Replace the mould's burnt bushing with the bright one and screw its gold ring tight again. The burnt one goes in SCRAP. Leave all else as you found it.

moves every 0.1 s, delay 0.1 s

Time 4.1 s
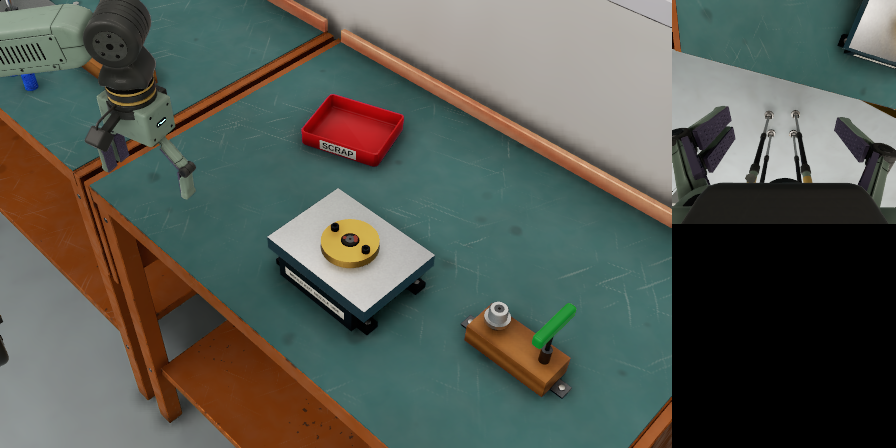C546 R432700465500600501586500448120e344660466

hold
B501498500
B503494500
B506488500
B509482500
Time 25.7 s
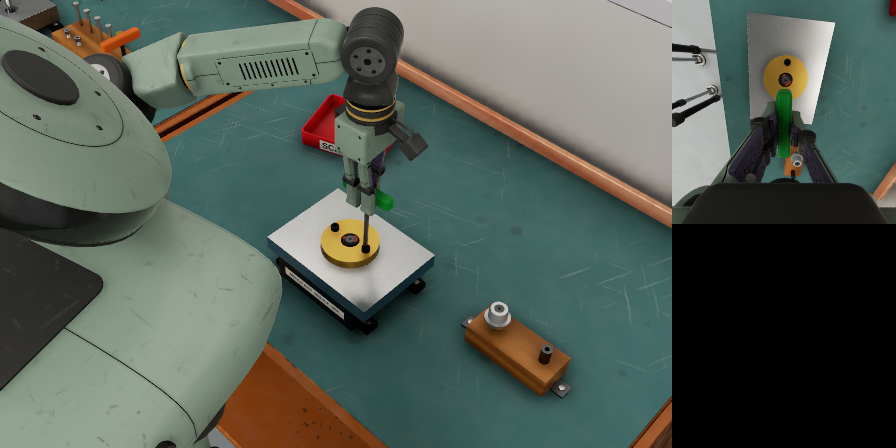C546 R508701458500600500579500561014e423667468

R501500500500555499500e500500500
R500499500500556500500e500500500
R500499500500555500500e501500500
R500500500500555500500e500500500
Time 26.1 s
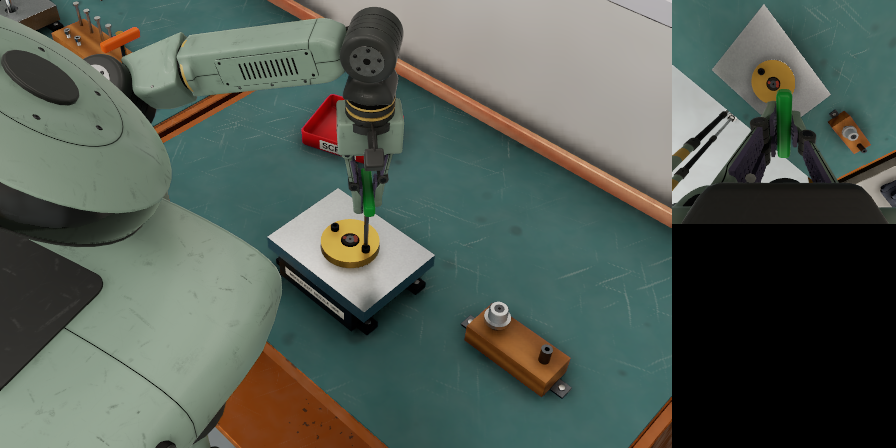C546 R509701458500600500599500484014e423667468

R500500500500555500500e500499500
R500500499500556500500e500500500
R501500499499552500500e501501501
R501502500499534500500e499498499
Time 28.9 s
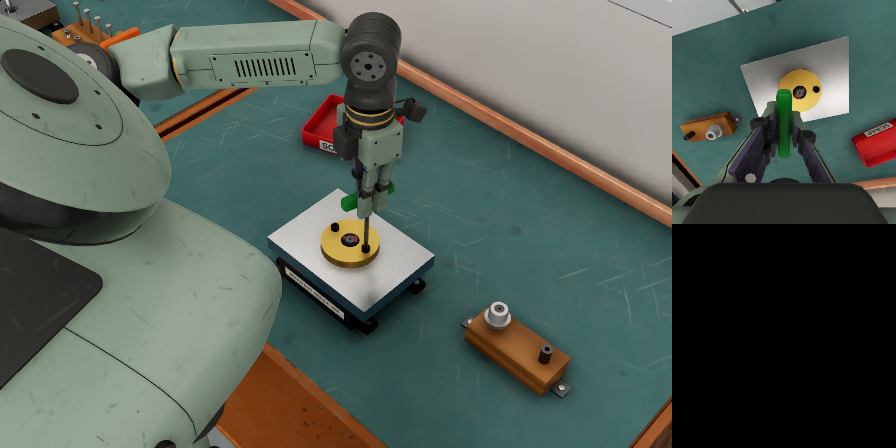C546 R509703458500600500432500573014e420659464

R500500499500444500500e499501500
R500500500500444500500e501505503
R500500500500444501500e501498499
R500500500500444501500e501497499
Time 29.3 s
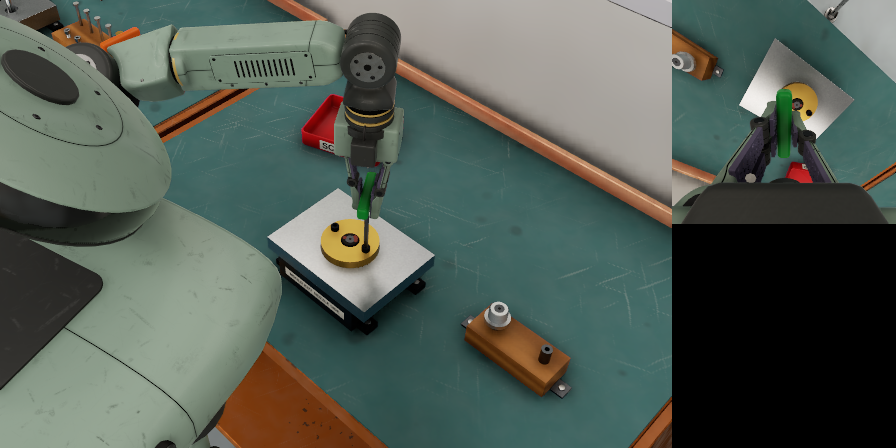C546 R509703458500600500401500510014e420659464

R500500500500444500500e500501501
R500499500500444500500e500497498
R500499500499445501500e500493496
R500499500500448501500e499492495
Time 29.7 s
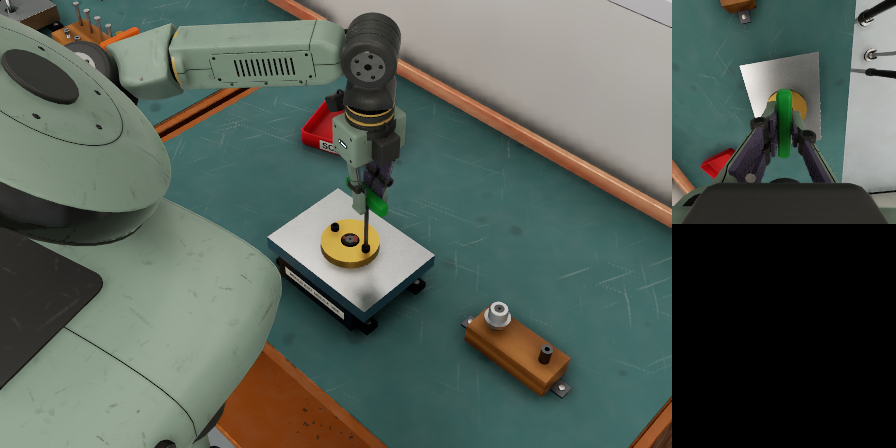C546 R509703458500600500432500427014e420657463

R500495500500468500500
R500492500500492500500
R500494500500520500500
R500498499500543500500
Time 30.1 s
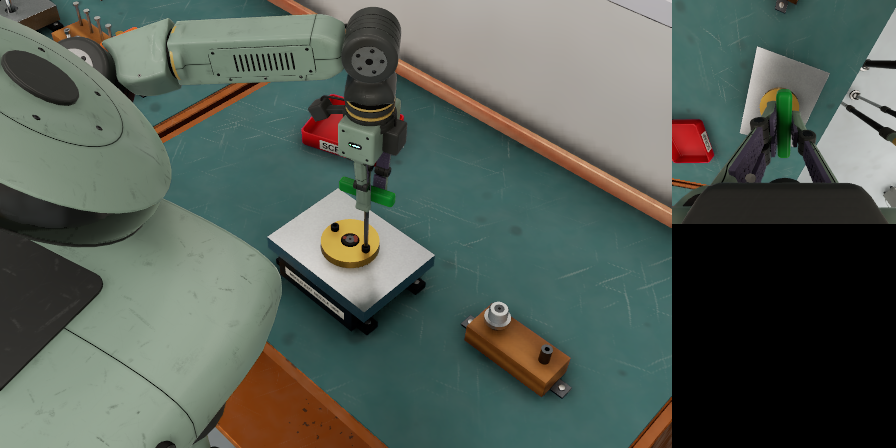C546 R509701458500600500445500417014e420657462

R500500500500554500500
R500500500500555500500
R500500500500556500500e505515509
R500500500500556500500e502507504
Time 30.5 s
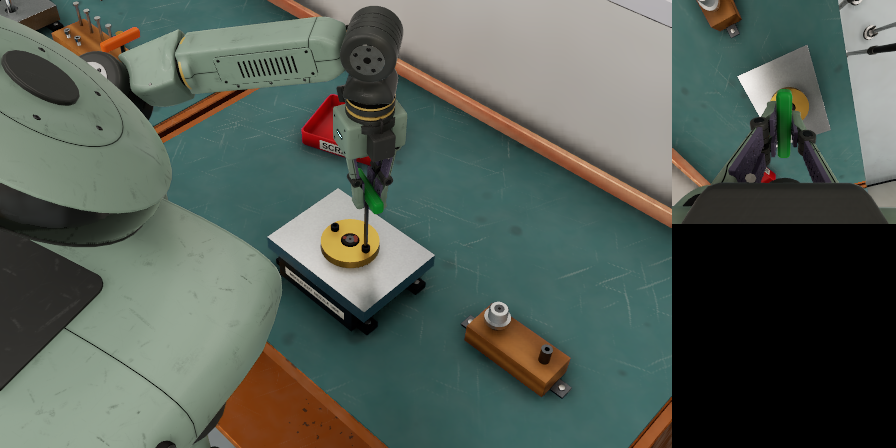C546 R509701458500600500402500481014e423666468

R500500500500556500500e501501501
R500500500500556500500e499499499
R500500500500556500500e499498499
R499500500500556499500e499500499
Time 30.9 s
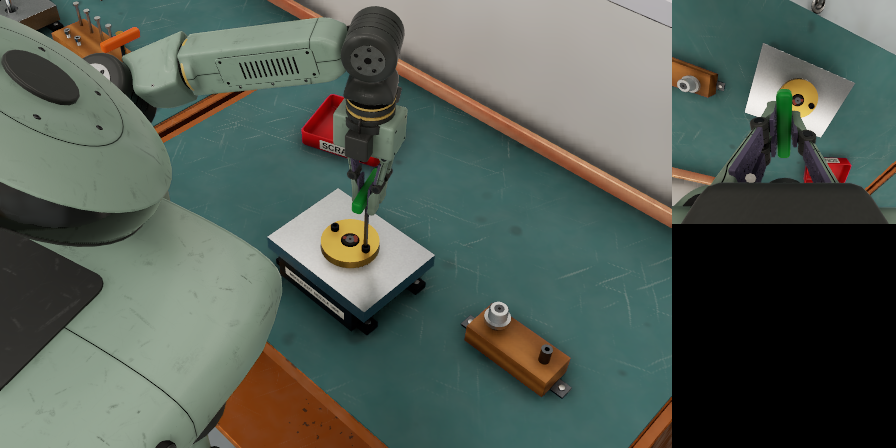C546 R508701458500600500420499560014e423666468

R500500500499555499500e499500500
R500500500499555500500e499500500
R500500500500556500500e501500500
R500500500500556500500e499500500
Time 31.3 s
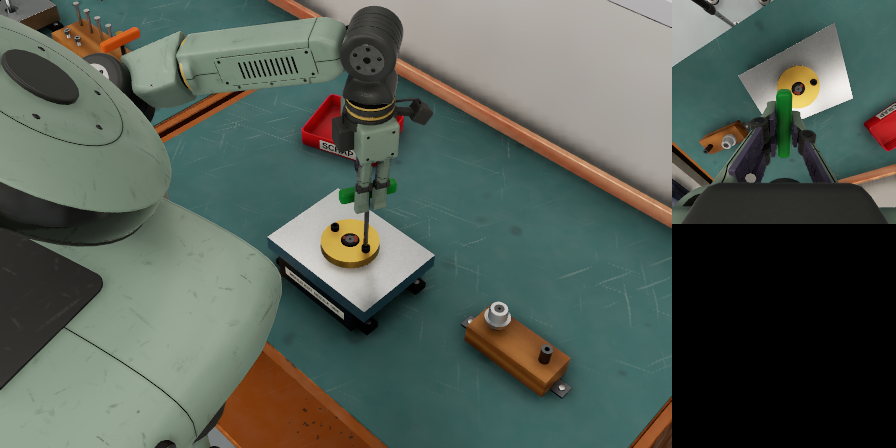C546 R508701458500600500489500599014e423666468

R500499500500555499500e500502501
R500499500500555499500e500500500
R500500500500556500500e500500500
R500500500500555500500e501500500
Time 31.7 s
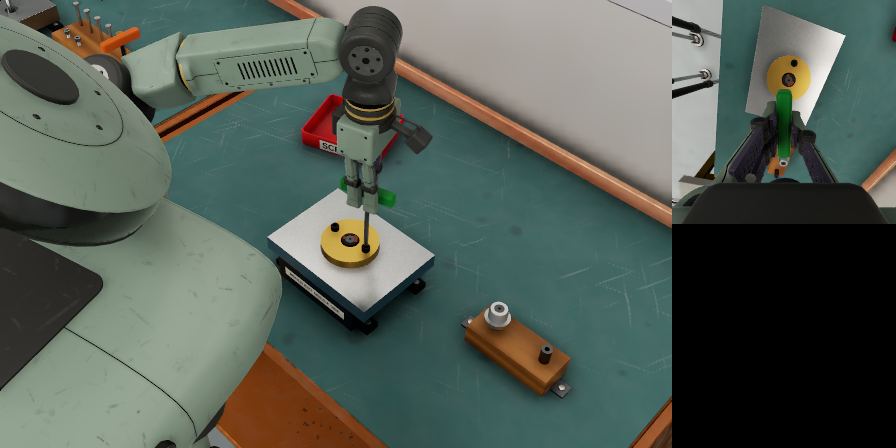C546 R508701458500600500565500576014e423667468

R500500500500556500500e500500500
R500500500500555500500e500500500
R500500500500556500500e500501501
R501500500499555500500e500499500
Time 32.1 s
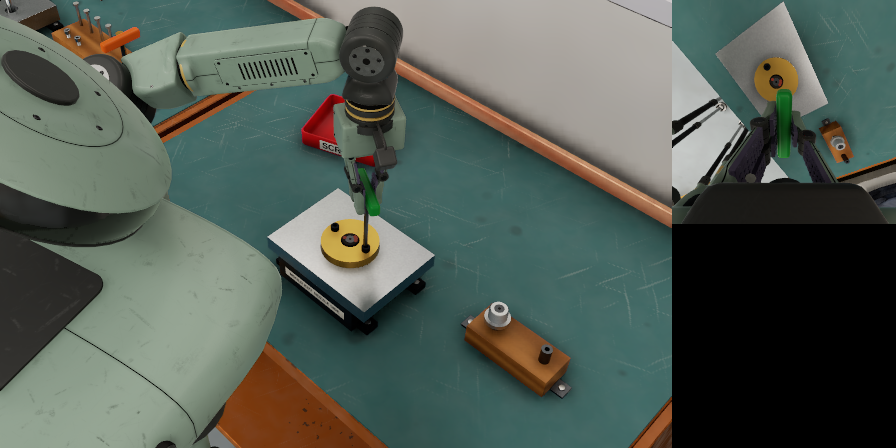C546 R508701458500600500600500505014e423667469

R501499500499556500500e499496498
R500499500500555499500e500501500
R500499500500556499500e500502501
R500501500500552500500e501503502
